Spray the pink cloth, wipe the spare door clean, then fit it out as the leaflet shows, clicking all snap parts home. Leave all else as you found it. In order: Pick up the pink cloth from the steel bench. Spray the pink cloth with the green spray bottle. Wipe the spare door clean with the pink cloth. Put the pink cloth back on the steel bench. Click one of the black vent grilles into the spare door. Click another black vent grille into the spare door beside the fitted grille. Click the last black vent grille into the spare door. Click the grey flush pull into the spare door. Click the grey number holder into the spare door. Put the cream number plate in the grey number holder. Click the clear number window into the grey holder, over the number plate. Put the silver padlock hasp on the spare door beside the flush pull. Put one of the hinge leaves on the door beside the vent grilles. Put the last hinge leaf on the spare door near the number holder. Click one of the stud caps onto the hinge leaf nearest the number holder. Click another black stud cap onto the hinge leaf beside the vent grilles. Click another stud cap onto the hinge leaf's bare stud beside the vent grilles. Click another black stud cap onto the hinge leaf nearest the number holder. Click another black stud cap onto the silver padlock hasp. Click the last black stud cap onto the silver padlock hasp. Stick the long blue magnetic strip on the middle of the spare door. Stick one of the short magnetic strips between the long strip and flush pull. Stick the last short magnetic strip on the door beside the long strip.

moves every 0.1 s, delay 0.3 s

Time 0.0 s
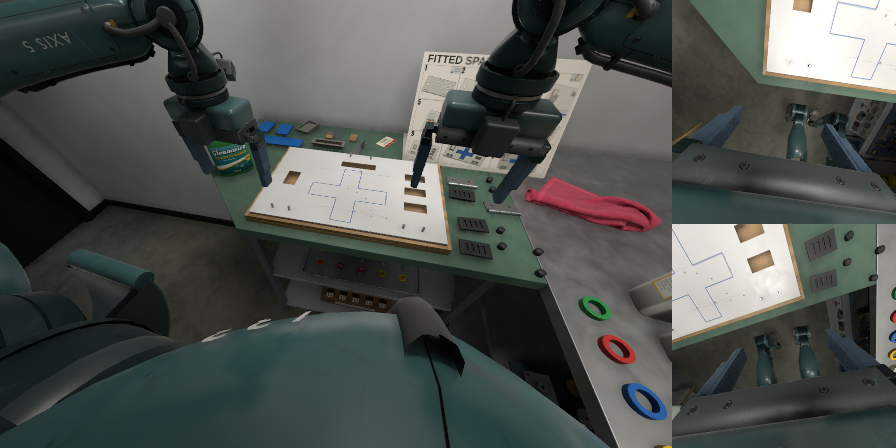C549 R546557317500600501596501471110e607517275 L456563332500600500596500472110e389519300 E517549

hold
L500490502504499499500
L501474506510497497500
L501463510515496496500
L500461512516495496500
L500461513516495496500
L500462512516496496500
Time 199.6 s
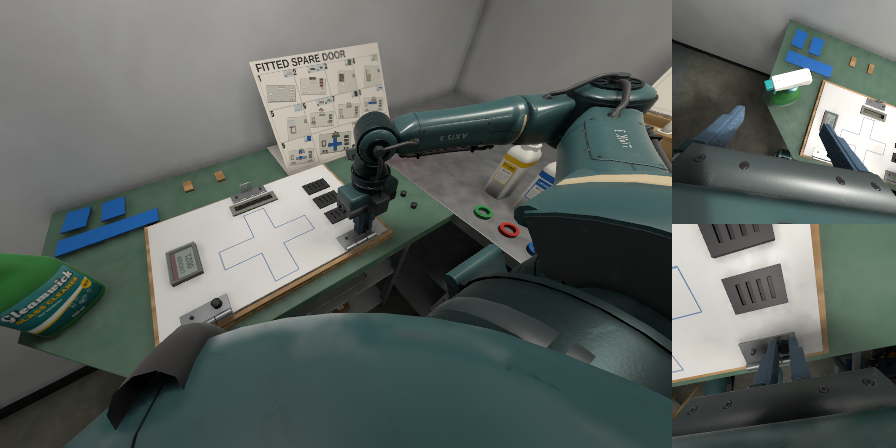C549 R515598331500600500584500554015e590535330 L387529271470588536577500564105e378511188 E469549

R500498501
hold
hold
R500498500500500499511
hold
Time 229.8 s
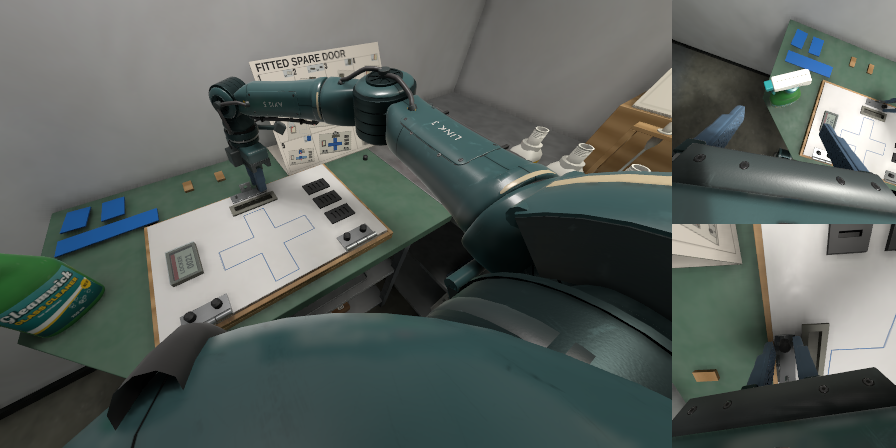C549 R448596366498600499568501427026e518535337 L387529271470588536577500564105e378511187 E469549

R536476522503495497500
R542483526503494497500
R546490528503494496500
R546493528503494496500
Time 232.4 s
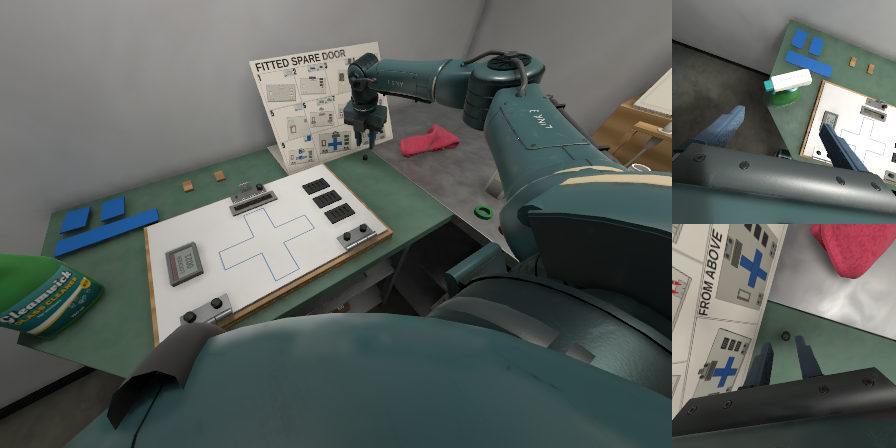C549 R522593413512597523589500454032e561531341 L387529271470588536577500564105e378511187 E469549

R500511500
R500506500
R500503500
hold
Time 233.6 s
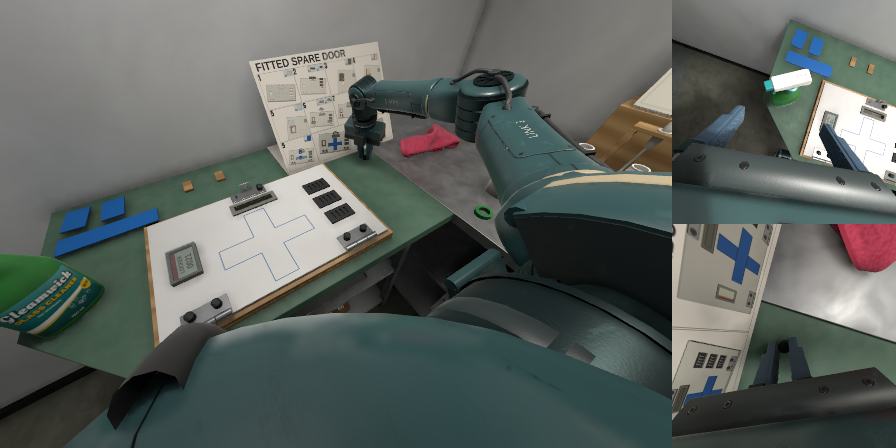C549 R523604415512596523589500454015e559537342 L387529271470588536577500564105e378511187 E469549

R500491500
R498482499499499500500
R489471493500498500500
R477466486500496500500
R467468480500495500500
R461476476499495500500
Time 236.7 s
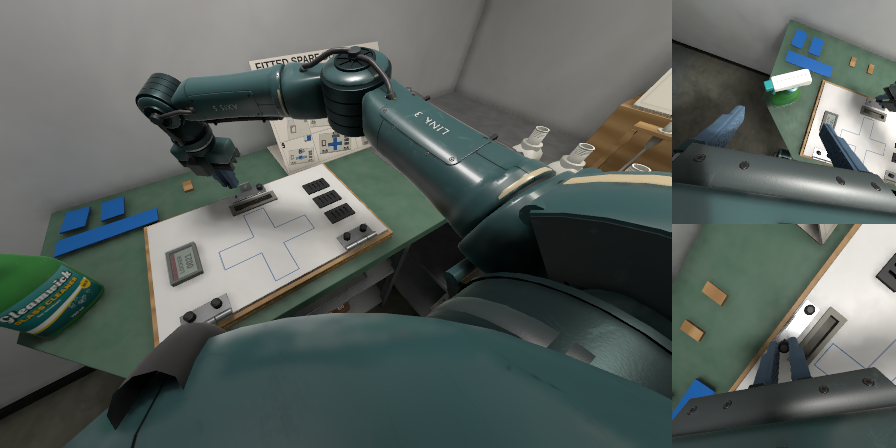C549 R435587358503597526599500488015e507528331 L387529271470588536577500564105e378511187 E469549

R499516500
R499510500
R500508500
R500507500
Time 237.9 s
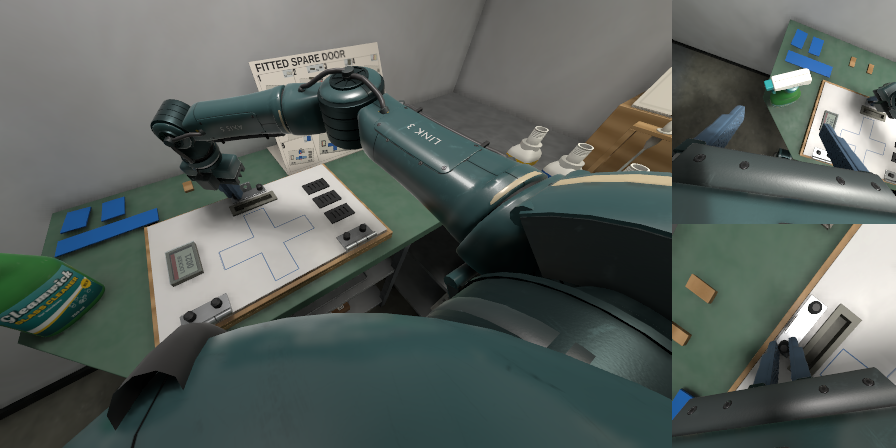C549 R434596358503596527599500487015e506533331 L387529271470588536577500564105e378511188 E469549

R500501501
R500498501
hold
hold
R500498501500500500500
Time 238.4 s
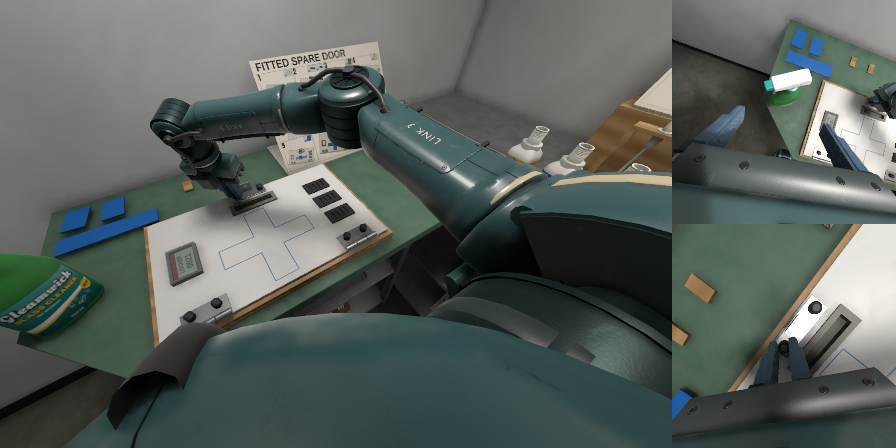C549 R435596358503597526599500487015e506532331 L387529271470588536577500564105e378511187 E469549

hold
R500498501500500500511
hold
R500498500
hold
R500499499
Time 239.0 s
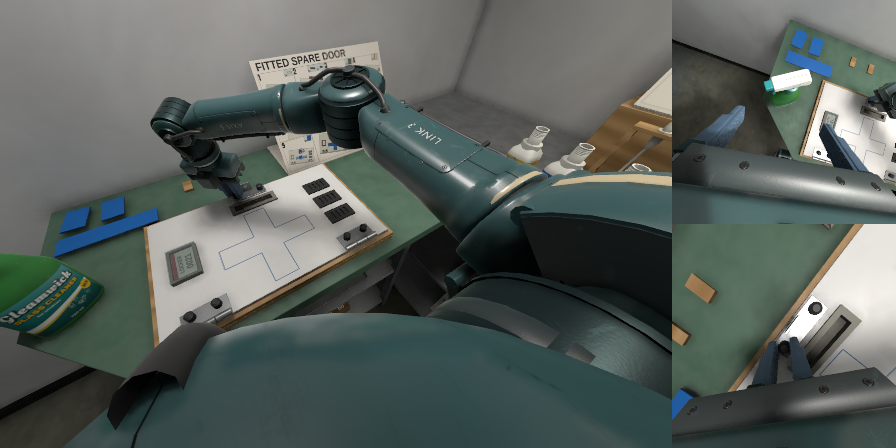C549 R435596358503597526599500488022e506532331 L387529271470588536577500564105e378511187 E469549

R500490500
R500478499
R503464494
R507454488
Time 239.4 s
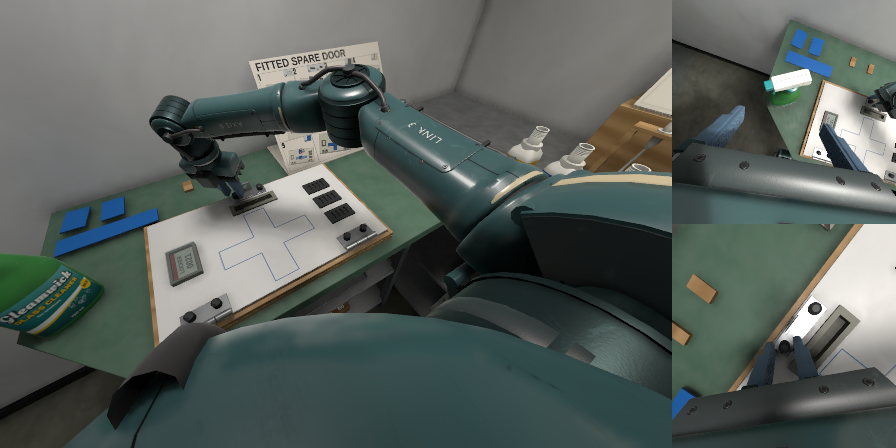C549 R435595358503597525599500488026e506532331 L387529271470588536577500564105e378511187 E469549

R510451483
R511452479
R512454476
R513454475
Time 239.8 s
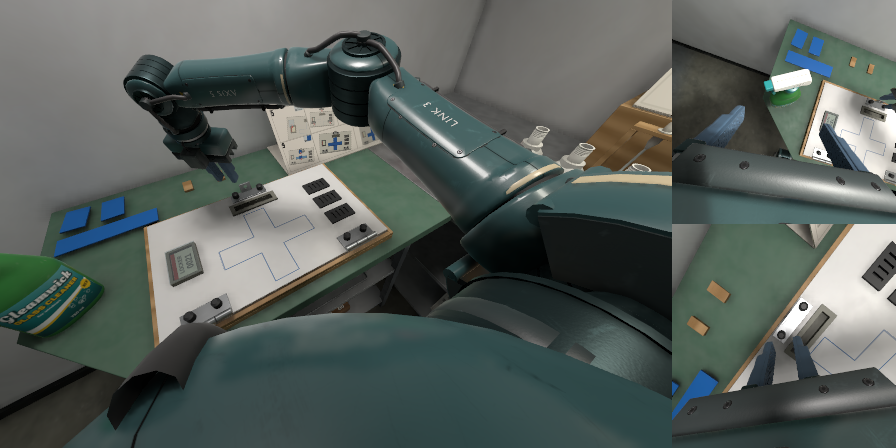C549 R437579354503597526599500488026e509524332 L387529271470588536577500564105e378511187 E469549

R513454475
R513455475
R514455474
R514455474e510468489
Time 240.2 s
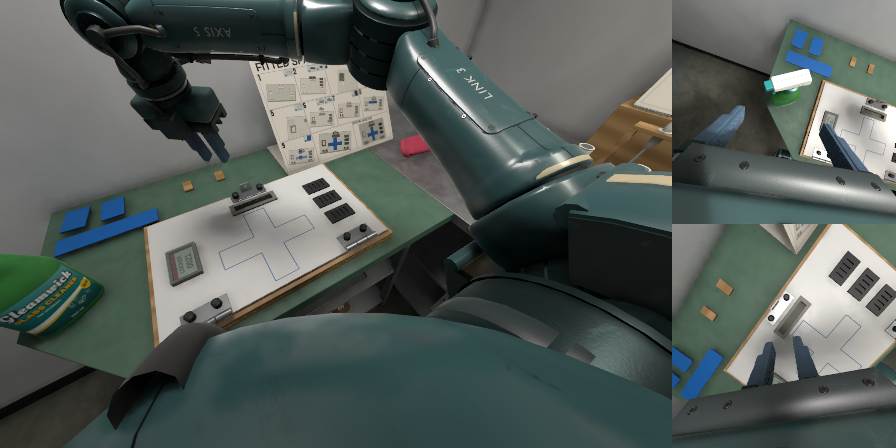C549 R442559344503597526599500488026e515513332 L387529271470588536577500564105e378511187 E469549

R513455474e510463484
R513455474e511461479
R513455474e511462476
R512457477e511464474
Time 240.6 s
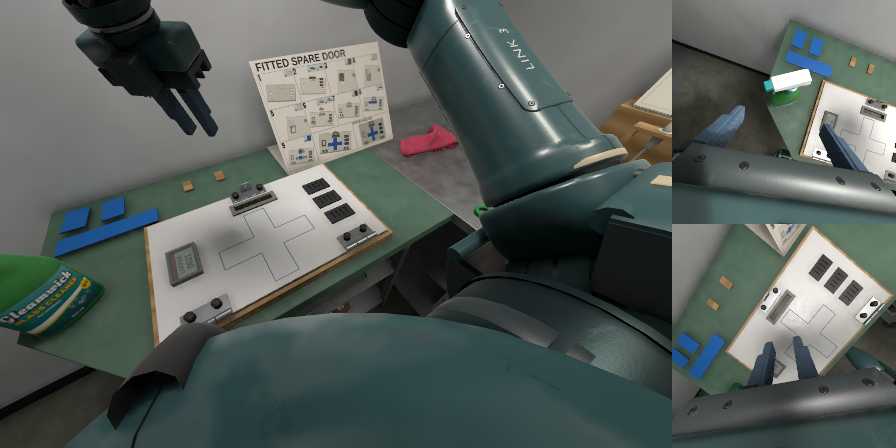C549 R448540333503597526599500488026e519502329 L387529271470588536577500564105e378511187 E469549

R507473486e507477482
R503491495
R500500501
hold
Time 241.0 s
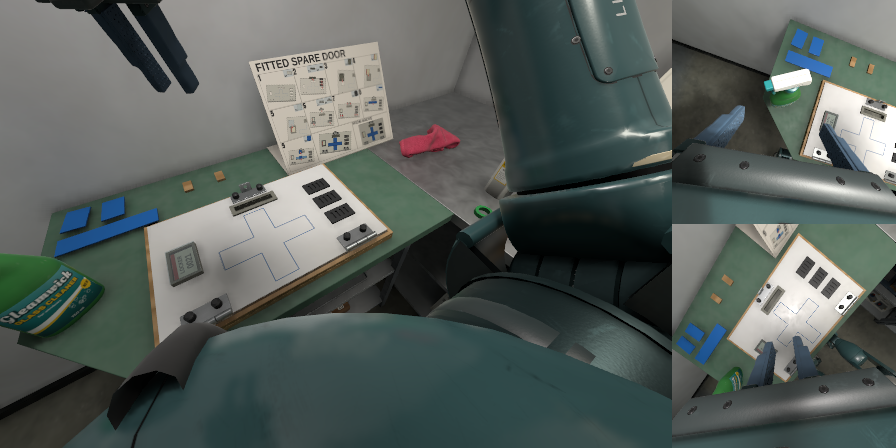C549 R453521323503597526599500488026e525484318 L387529271470588536577500564105e378511188 E469549

R500500500
B501503502
B502509507
B504516511
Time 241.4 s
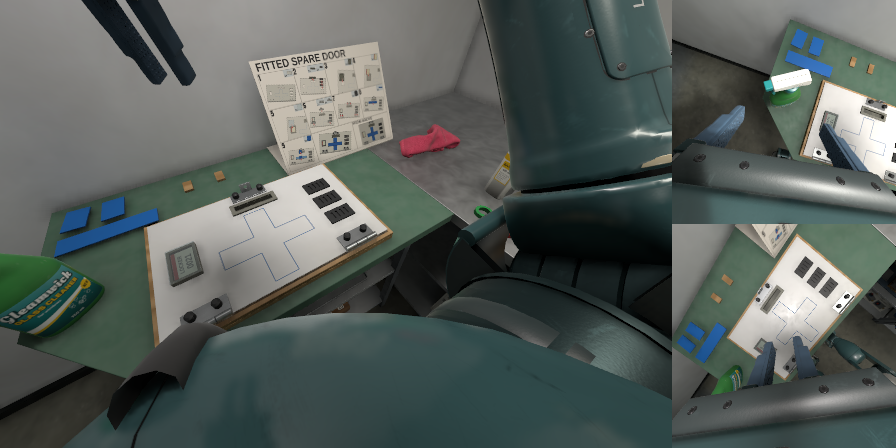C549 R454521323503597526599500488026e525483317 L387529271470588536577500564105e378511187 E469549

R498500499 B505522515
B506528519
B506532522
B507534524
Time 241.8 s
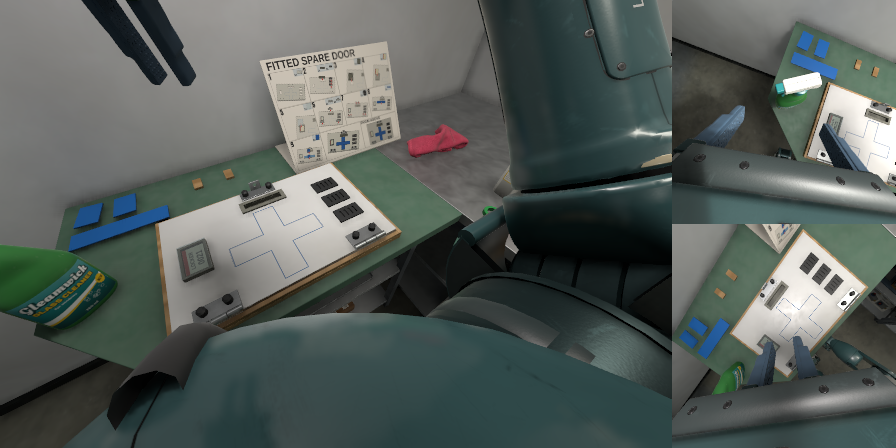C549 R454521323503597526599500488026e526484318 L387529271470588536577501564105e379511188 E469549

B508535525
B508535525
B507535524
B506532522
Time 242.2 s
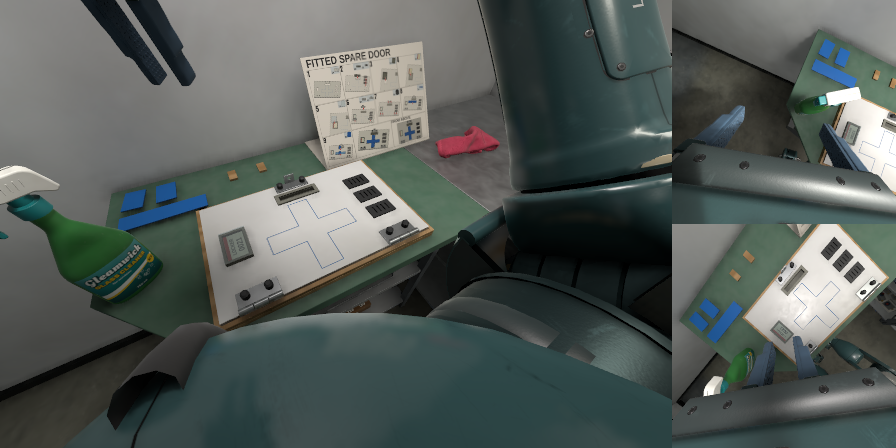C549 R453521323503597526599500488026e527484318 L387529271470588536577500564105e380511189 E469549

B506528519
B505522516
B504517512
B503511508
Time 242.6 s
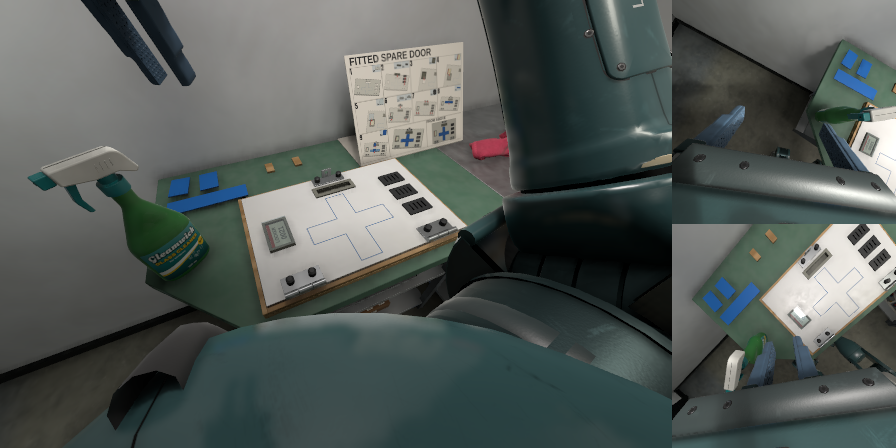C549 R454521323504597526599500488026e527484318 L387529271470588536577500564105e379511189 E469549

B501505504
B502504503
B504509506
B507516512
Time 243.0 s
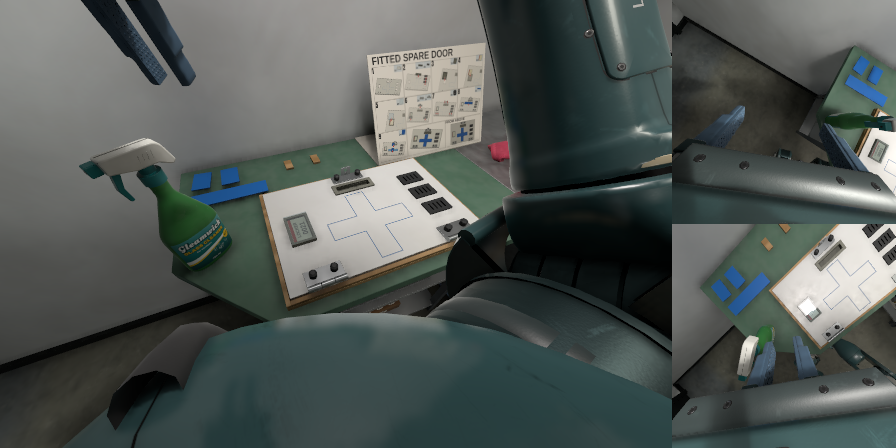C549 R454521323504597526599500488026e525483317 L388529271470588536577500564105e378511187 E469549

B509523517
B512529521
B514532523
B515535525
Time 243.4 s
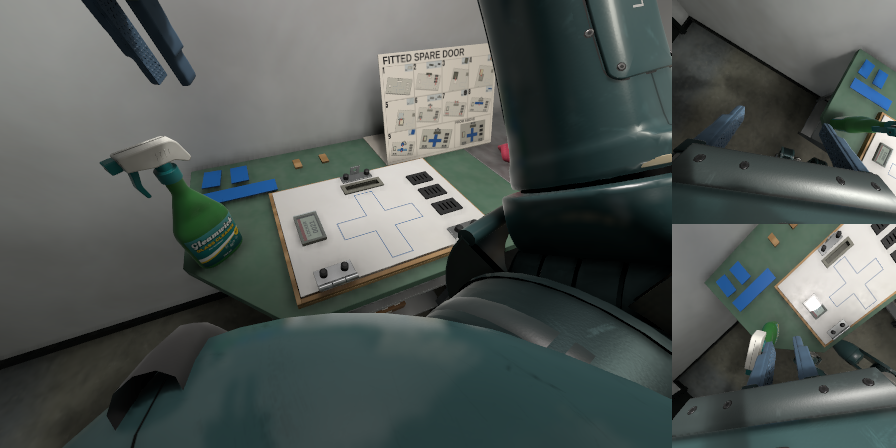C549 R453521323503597526599500488026e525484317 L387529271470588536577501564105e378511187 E469549

B514535526
B514535526
B513533524
B512529521
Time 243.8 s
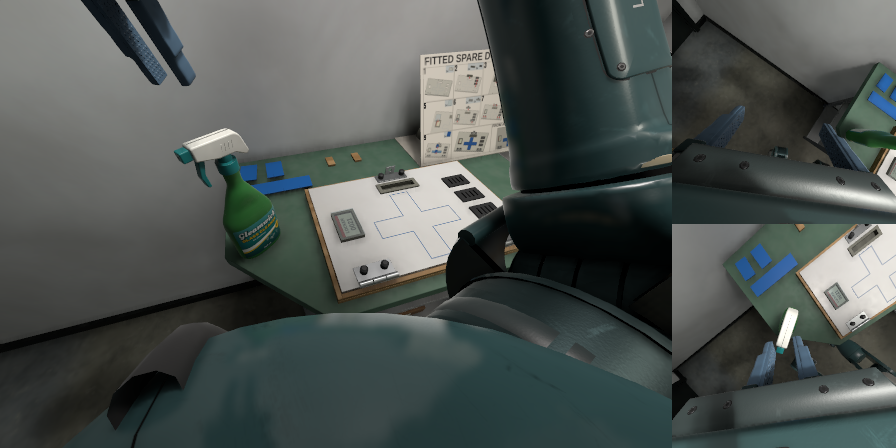C549 R453521323503597525599500488026e528483317 L387529271470588536577501564105e380511189 E469549

B510524518
B508519515
B506513510
hold
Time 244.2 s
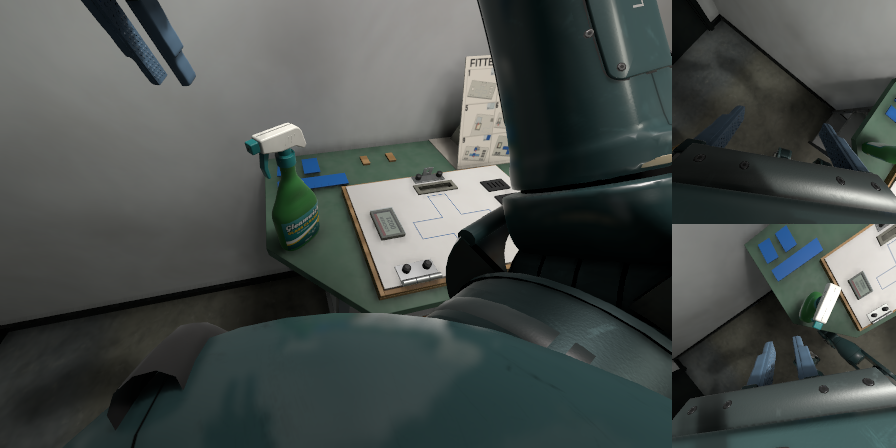C549 R454521323504597526599500488026e525484317 L387529271470588536577500564105e378511187 E469549

hold
hold
hold
hold
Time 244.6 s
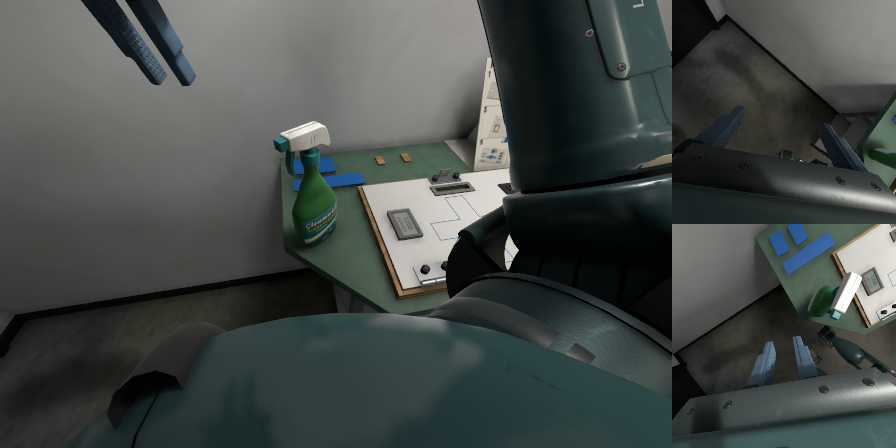C549 R454521323504597526599499488026e525483317 L388530271470588536577500564105e378511187 E469549

hold
hold
R500504519498508500535
R501509539497515501500
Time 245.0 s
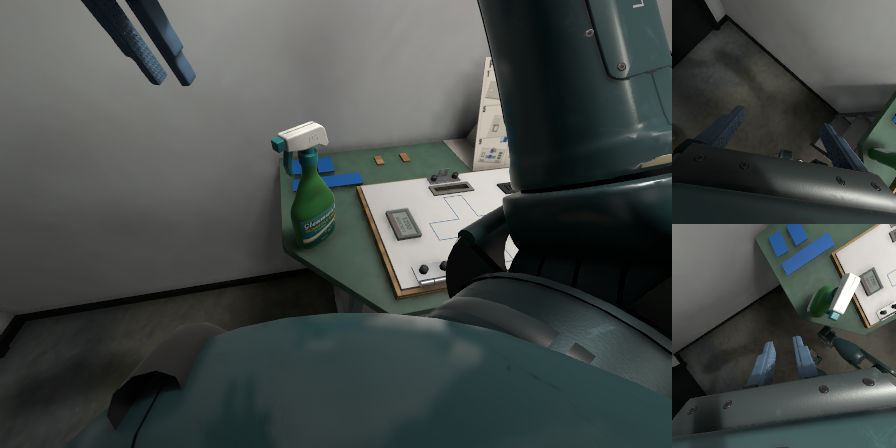C549 R453521323503597526599500488026e525484317 L387529271470588536577500564105e378511187 E469549

R505520548496519501500
R508528545497519501500
R511533541497518501500
R514536540497519502500
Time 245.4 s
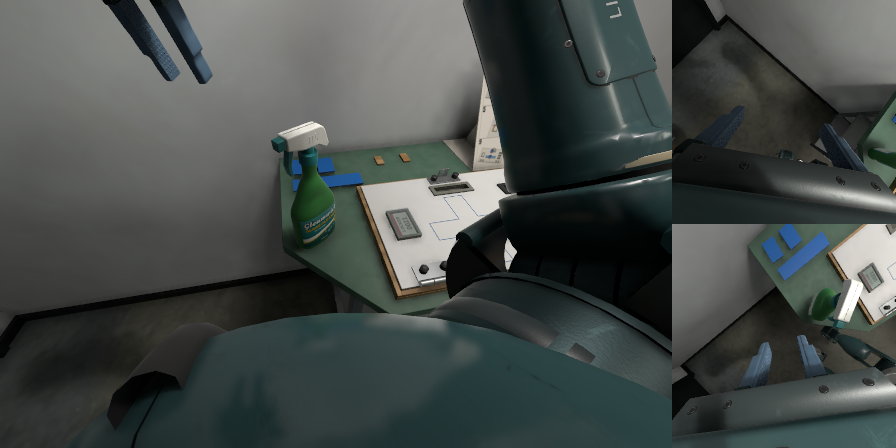C549 R454523333506597522597500474042e524486319 L387529271470588536577500564105e378511187 E469549

R517537538497519502500
R519537535497518502500
R522538532497518502500e517517514
R524540532498519503500
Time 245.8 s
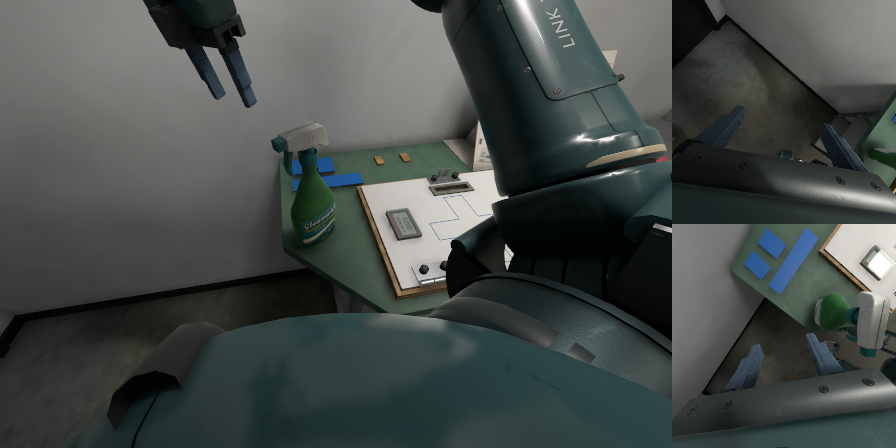C549 R459538351509599514585500448061e526494327 L387529271470588536577500564105e378511187 E469549

R525539529498519503500
R527540527498518503500
R529540525498518503500
R530540522498519503500
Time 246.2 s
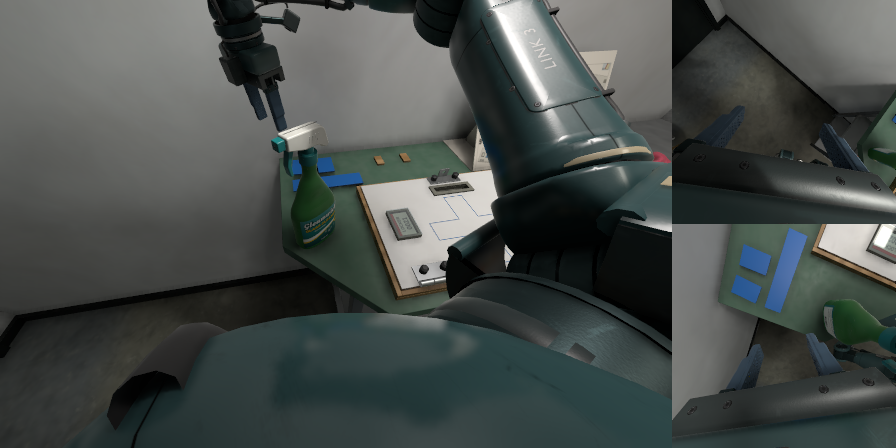C549 R468554365508599507568500427061e532502333 L387529271470588536577500564105e378511187 E469549

R531541520499519503500
R531542518499518504500
R530544514499518504500e526517504
R526543510499517503500
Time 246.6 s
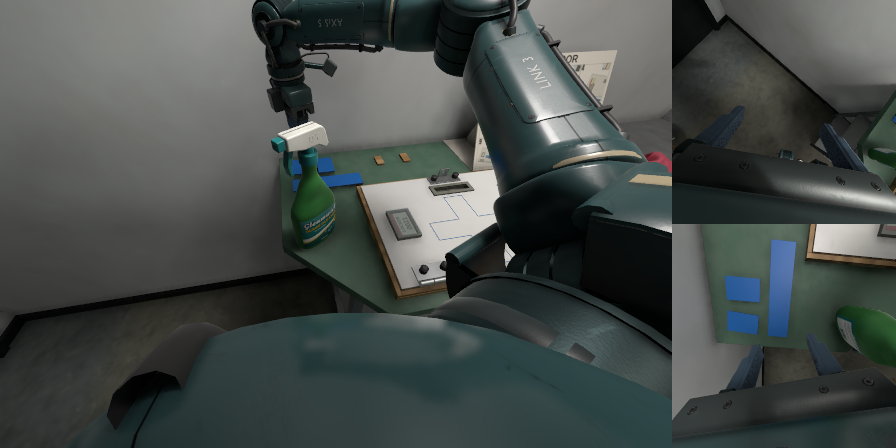C549 R480572375505600502545499411061e542511338 L387529271470588536577500564105e378511187 E469549

R516533506500511502500
R506520502
R500508500
R500502500500500500500
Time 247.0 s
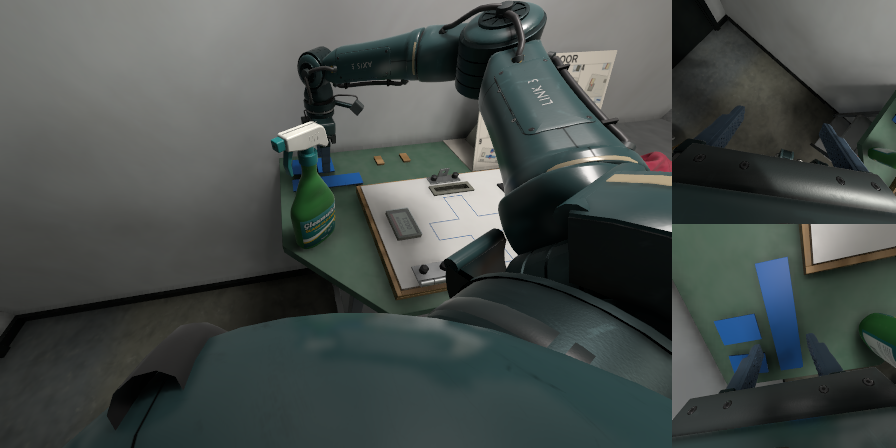C549 R492590381501600500521499402061e552519341 L387529271470588536577500564105e378511187 E469549

hold
hold
hold
hold
R501513499
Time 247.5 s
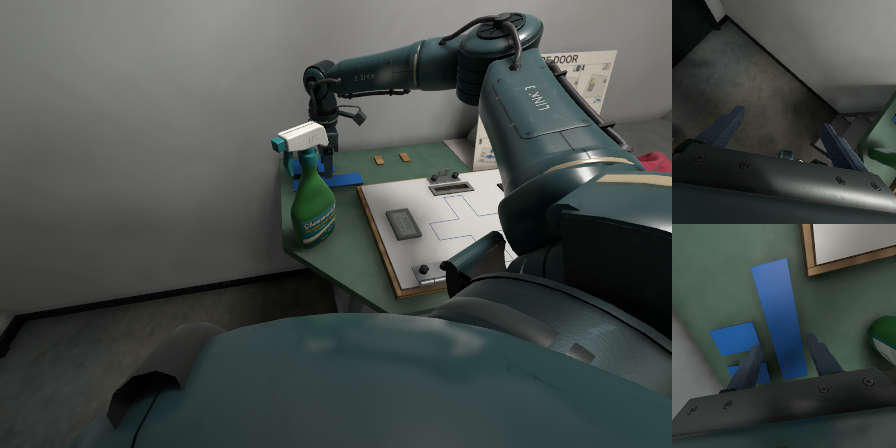C549 R492593381500600500520500402061e553521341 L387529271470588536577500564105e378511187 E469549

R502525498
R502527498
R501518500
R500511500
R500507500
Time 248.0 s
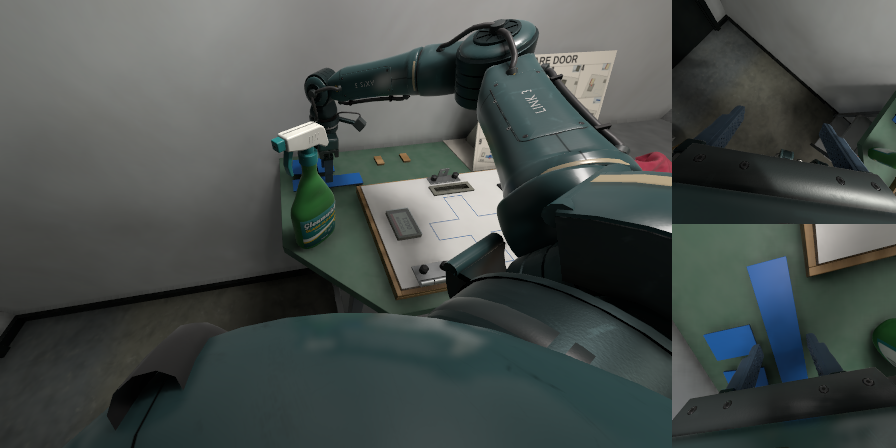C549 R493600381500600500520500402061e553525342 L387529271470588536577500564105e378511187 E469549

hold
hold
R500500500500501500475
hold
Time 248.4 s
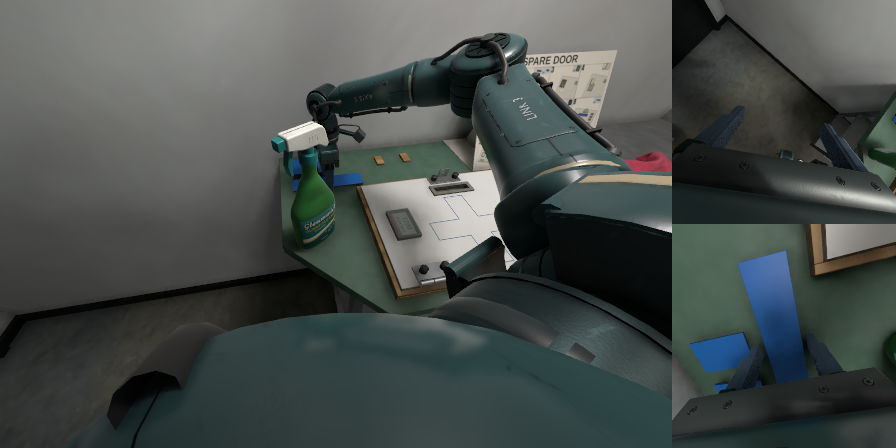C549 R493604381500600500520500402061e553526342 L387529271470588536577500564105e378511187 E469549

R500500500500500500500
hold
hold
hold
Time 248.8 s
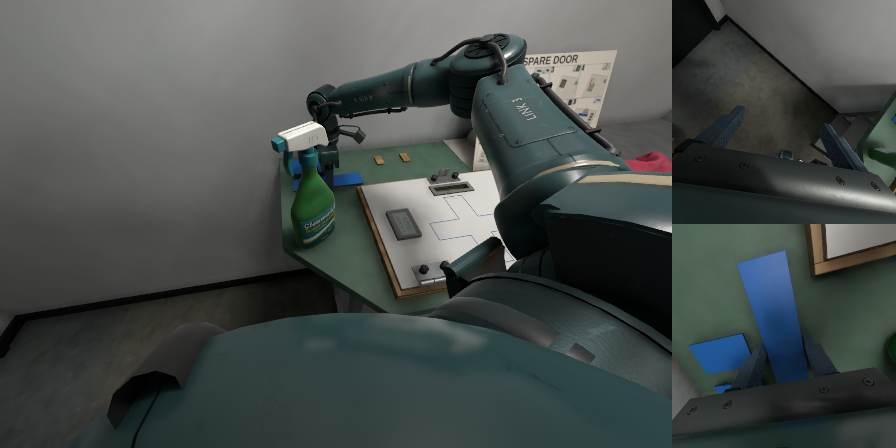C549 R493604381500600500519500402050e553526342 L387529271470588536577500564105e378511187 E469549

hold
hold
hold
R501500500
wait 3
R500491500
R502482499
R514473492
